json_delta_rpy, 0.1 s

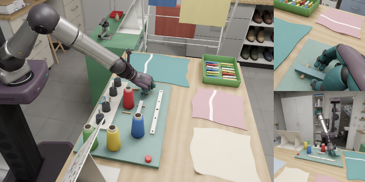R 660 76 930, 9 46 -89, 98 -19 0, 26, tips 15 26 124, 23 67 125, 6 67 125, -10 40 66, -22 39 60. Base. Camera 621 -857 1637, 0 78 -62, 100 1 1

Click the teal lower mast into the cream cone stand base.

{"arm": {"position": {"x": -0.2, "y": -0.3, "z": -0.7}}}
